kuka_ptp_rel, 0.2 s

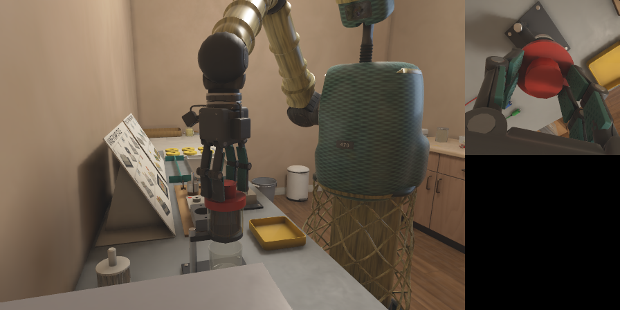R joints 136 -4 20 81 -13 -58 115, 838 0 193, -1 0 -100, -100 0 1, 58. Torso joints 603. Base. Camera 1239 356 365, -75 -63 -21, -64 77 0

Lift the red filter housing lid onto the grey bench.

PTP_REL {A1 1.10, A2 -3.81, A3 -4.69, A4 -0.11, A5 6.95, A6 0.60, A7 18.98}
